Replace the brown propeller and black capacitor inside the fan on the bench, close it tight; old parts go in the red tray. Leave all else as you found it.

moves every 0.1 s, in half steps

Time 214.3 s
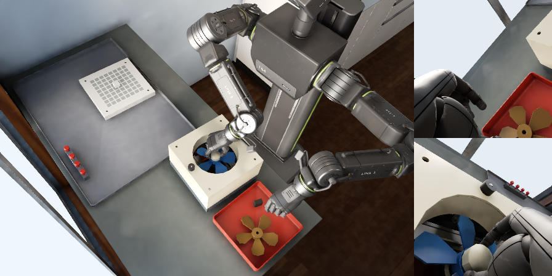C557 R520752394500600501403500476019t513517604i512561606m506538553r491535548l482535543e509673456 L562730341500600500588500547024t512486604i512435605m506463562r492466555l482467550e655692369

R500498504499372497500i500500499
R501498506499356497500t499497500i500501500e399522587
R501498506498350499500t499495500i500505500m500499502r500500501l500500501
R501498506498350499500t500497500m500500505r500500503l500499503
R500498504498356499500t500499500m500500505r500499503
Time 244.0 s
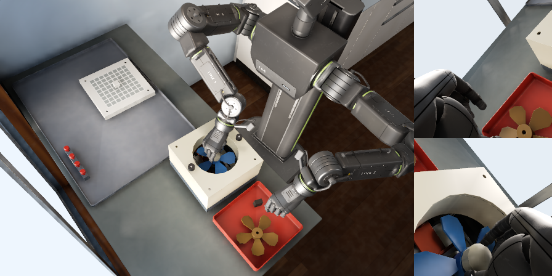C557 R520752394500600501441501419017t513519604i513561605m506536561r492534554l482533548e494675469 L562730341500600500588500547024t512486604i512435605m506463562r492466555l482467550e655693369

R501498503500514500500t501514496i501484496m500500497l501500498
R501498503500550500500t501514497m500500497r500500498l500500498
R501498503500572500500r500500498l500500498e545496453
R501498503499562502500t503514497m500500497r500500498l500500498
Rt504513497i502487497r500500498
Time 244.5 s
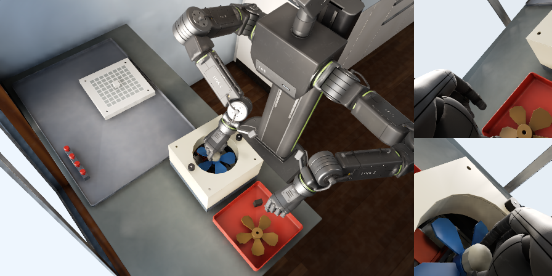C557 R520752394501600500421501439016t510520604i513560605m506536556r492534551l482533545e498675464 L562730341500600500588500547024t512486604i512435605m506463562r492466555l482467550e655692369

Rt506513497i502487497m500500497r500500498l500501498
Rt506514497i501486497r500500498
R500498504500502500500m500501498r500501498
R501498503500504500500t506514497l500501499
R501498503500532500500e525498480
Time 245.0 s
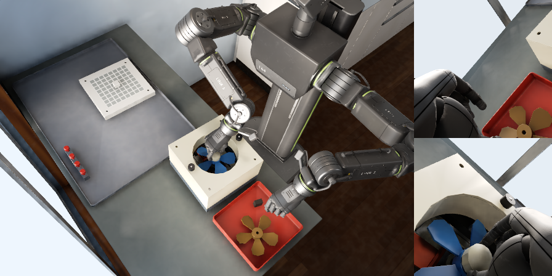C557 R520752394500600500417500444016t510520604i513559605m506537553r492535548l482534543e500674463 L561730341500600500588500547024t512486604i512435605m506463562r492466555l482467550e655692369

R501498503500568500500
R501498503500572500500
Rt507514497r499501499
R502498504500524500500
hold
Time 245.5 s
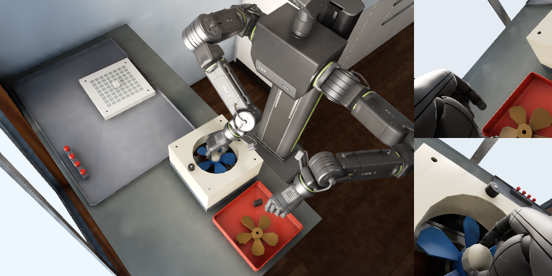C557 R520752394500600500403500475015t509520604i513559605m506537553r491535547l482535543e505675458 L562730341500600500588500547024t512486604i512435605m506463562r492466555l482467550e655693369

R501498506t510514497r500501500
hold
Rt506508498i500492498
Rt500501500i500499500r500499500
Rt499499500i500501500
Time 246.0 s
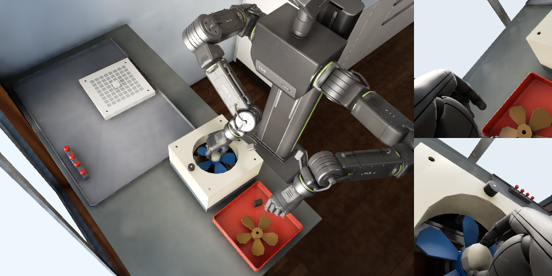C557 R520752394500600500403500476016t509520604i514560605m506537553r491536547l482535543e505675458 L561730341500600500588500547024t512486604i512435605m506463562r492466555l482467550e655693369

Rt500498500i500501500
R501494503t500498500i500501500e507494497
R501488503t500497500i500502500e507488500
R501478503t501492500i500507500m500499503r500500501l500500501e508482503
R501464503t502492500i499508499m500500505r500500503l500499502e509476508
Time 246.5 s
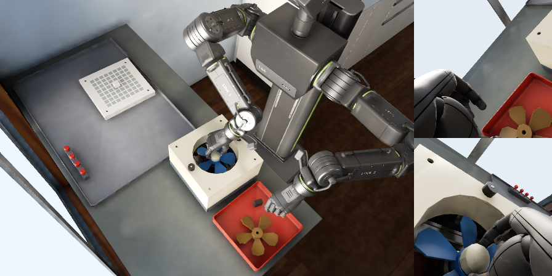C557 R520751394500600500403500476022t509516604i514564606m506537553r491535548l482535543e506674458 L561730341500600500588500547024t512486604i512435605m506463562r492466555l482467550e655692369

R497452505t503494500i499504499m500500505r500499503l500498505e507468514
R491438511i499501500m500500505r500499505e506458523
R475434524500498500500m500500504e498446539
R449446550500494500500t501500500m500500503r500500504e490430563
R421462575500490500500m500500502r500500502l501500501e471434586
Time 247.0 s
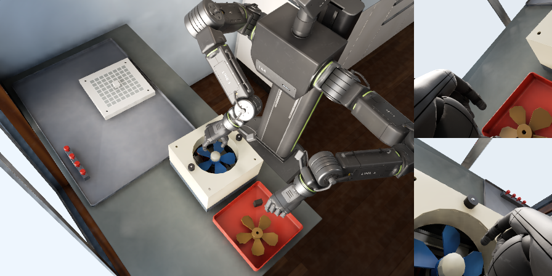C557 R517740397500600500403500475030t512510604i512569605m506537561r492534554l482533548e506664464 L562730341500600500588500547024t512486604i512435605m506463562r492466555l482467550e655692369

R404480593500488500500r500500502l501500501e451450602
R396490599500488500500l501500501e437472609
R394498601502490501500l500500501e433488611
R394504601502490501500l500500501e435500615
R397512600502490501500e439510617
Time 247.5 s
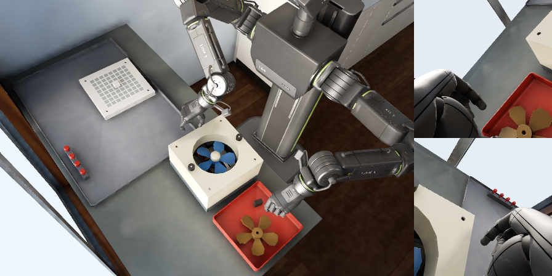C557 R497738415500600500405500468030t512510604i512569605m506537562r492534556l482533549e495658486 L561730341500600500588500547024t512486604i512435605m506463562r492466555l482467550e655692369

R397516600500488500500e437528624
R397524600500488500500e431550629
R397528600501488498500e428576637
R396530599502488501500e435594641
R396532599502488501500e450606644
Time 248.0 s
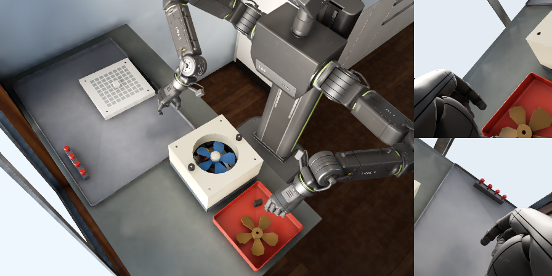C557 R476742434501600500408501460030t512510604i512569605m506537562r492534556l482533550e482668512 L561730341500600500588500547024t512486604i512435605m506463562r492466555l482467550e655692369

R397532598502488501500e464616644
R398532599500490500500e482618638
R397532600499490502500e500608629
R396532602499490502500e515596617
R397532600501488503500e524582603
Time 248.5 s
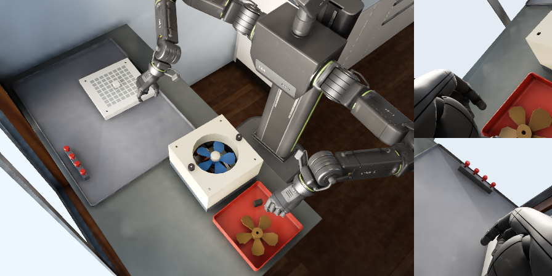C557 R456749454501600500412501453030t512510604i512569605m506537562r492534556l482533550e478690540 L561730341500600500588500547024t512486604i512435605m506463562r492466555l482467550e655693369

R397530598502488501500e527570587
R396532599502488501500
R396532599500490500500
R398530599499490502500
R399532597499490502500
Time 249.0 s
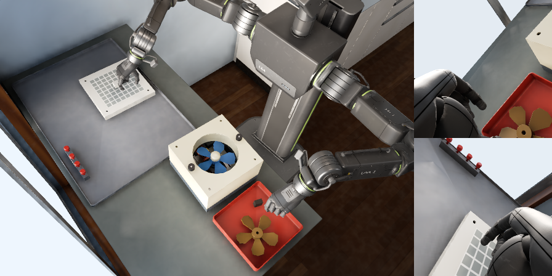C557 R435755473501600500416501446030t512510604i512569605m506537562r492534556l482533550e484701555 L561730341500600500588500547024t512486604i512435605m506463562r492466555l482467550e655693369

R404534593501488503500
R415542581501490503500
R442550557
R467550533
R487536516
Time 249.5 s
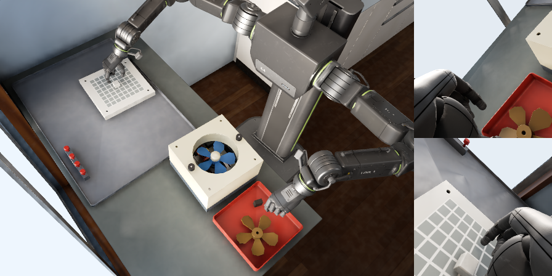C557 R420764487501600500419501441030t512510604i512569605m506537562r492534556l482533550e486704557 L561730341500600500588500547024t512486604i512435605m506463562r492466555l482467550e655692369

hold
hold
R502500501500500500500
hold
hold
R502516497t500502500i500498500
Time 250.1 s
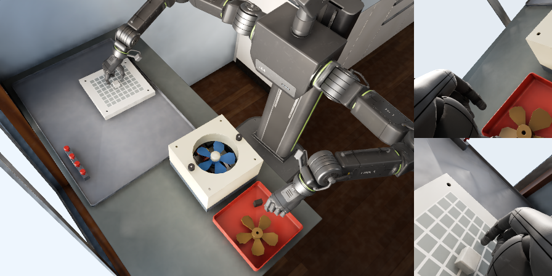C557 R419767488500600500419501441030t512510604i512569605m506537562r492534556l482533550e485704557 L561730341500600500588500547024t512486604i512435605m506463562r492466555l482467550e655692369

R500530496t500508500i500493500
R500532496t500512500i500488500
Rt500511500i500488500
Rt501510500i501488500
Rt500509500i500494500
